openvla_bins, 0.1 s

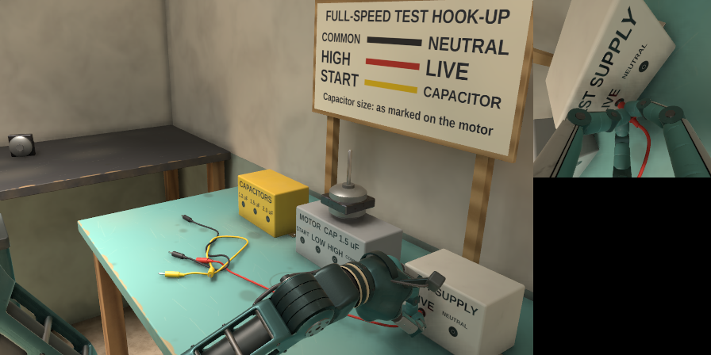R 232 211 776, 64 46 61, -52 85 -9, 0, tips 0 2 144, 10 6 150, -10 6 150. Base. Camera 1341, 0 -95 -32

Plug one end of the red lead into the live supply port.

129 128 129 128 128 128 43 128 128 128 128 128 128 128 128 128 128 128 128
